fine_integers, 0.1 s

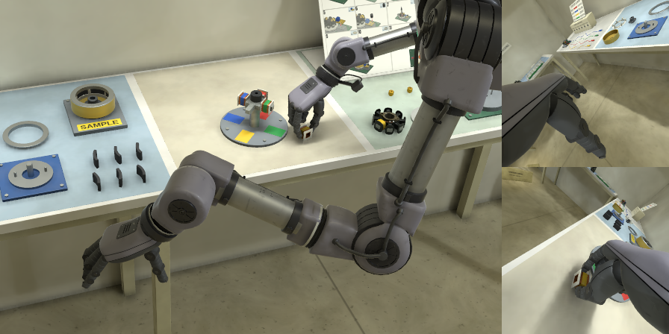R 254 -371 21, 0 0 -100, 82 57 0, 11, tips 15 28 125, 22 65 126, 5 44 74, -11 40 66, -27 38 59. L 518 346 188, 0 0 -100, -100 0 0, 96, tips 15 12 123, 26 -105 124, 5 -106 125, -16 -106 122, -40 -102 103. Base. Camera 248 1218 1131, 7 -78 -62, -99 -13 5
25382,-37056,2099,-14567,-27823,-15,1112,1488,2791,12465,2200,6451,12594,500,4354,7397,-1130,3997,6574,-2711,3789,5923,51802,34568,18773,-22212,22212,1,9600,1501,1196,12309,2592,-10542,12444,500,-10618,12530,-1612,-10633,12168,-3972,-10202,10319,0,0,0

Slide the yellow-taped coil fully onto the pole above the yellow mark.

25379,-37059,2552,-14570,-27819,-3,0,1688,4839,11765,2051,4457,11743,500,4354,7197,-1130,3997,6374,-2711,3789,5723,51799,34565,18772,-22213,22214,1,9600,1500,1194,12310,2592,-10540,12445,500,-10616,12531,-1612,-10633,12168,-3972,-10201,10319,3,-5,-2
